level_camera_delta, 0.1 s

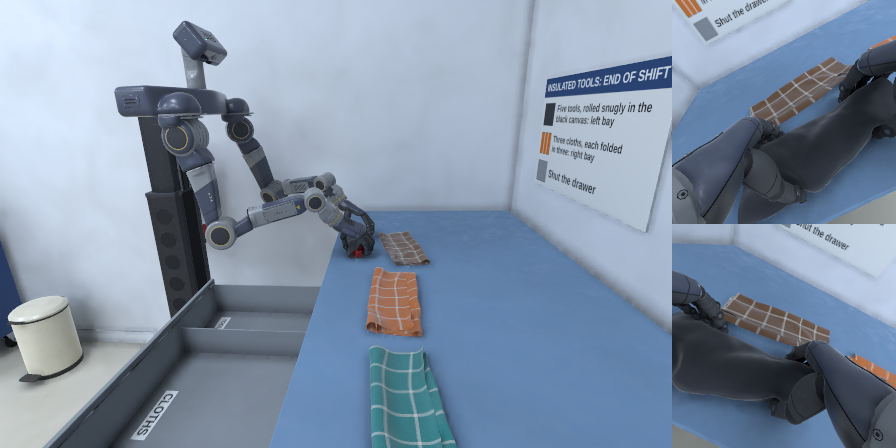R 54 445 1134, 8 96 25, 99 -6 -11, 49, tips 15 19 124, 21 82 126, 4 84 125, -13 82 122, -27 84 109. L 62 445 1276, 2 97 -26, -99 5 11, 84, tips 17 0 125, 20 -98 126, 4 -98 125, -12 -98 121, -27 -96 107. Base. Camera 1282, -1 30 95, 100 4 0

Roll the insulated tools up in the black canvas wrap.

R500500500500500500498t500499500i500499500m500497500r500498500l499499500 L500500500500500500485t499488501i500507501m500503501r500503500l500500501 B500500500
